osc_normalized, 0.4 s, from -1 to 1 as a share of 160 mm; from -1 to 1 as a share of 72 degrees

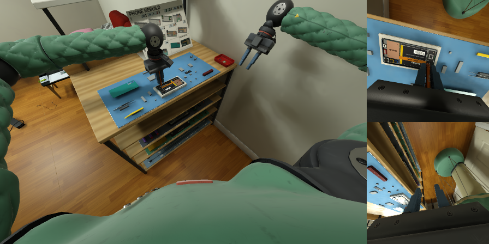R 614 -455 157, -21 45 -87, -91 -41 0, 34. L 690 -32 84, 1 1 -100, -40 92 0, 12. Base. Camera 130 -22 508, 54 -13 -83, -24 -97 0

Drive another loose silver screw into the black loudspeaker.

[0.000, 0.000, 0.000, 0.000, 0.000, 0.000, 0.39, 0.001, 0.001, -0.001, -0.002, 0.003, -0.657, 1.00, 0.000, 0.000, 0.000]
